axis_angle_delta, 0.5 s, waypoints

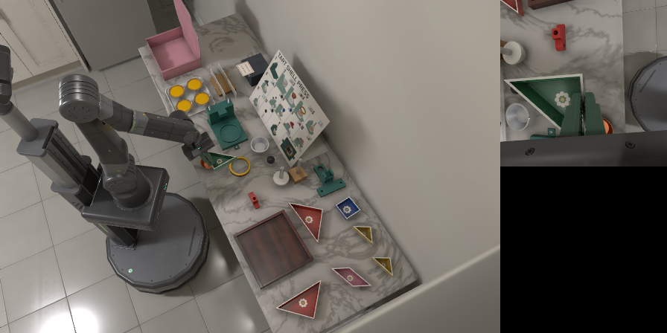R 372 116 203, 39 -14 -91, -78 -58 -24, 4. Base. Camera 659 -568 1549, -9 45 -89, 99 14 -2

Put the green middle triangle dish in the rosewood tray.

position: 0.0 -0.1 0.0; rotation: 0.77 -0.64 0.00 0.1; gripper: 0.0
base: 7.1 -14.1 -0.1
